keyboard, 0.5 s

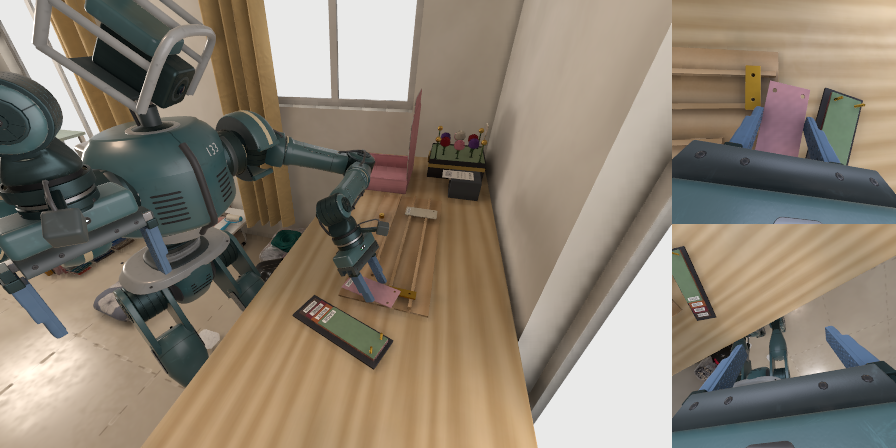R -278 259 263, 0 100 0, -57 0 -82, 110. L 77 503 506, 44 86 -27, -53 0 -85, 57. Base. Camera 563, -1 54 84, 100 3 0

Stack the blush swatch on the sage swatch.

L> a53 f3 s70 e5 x6
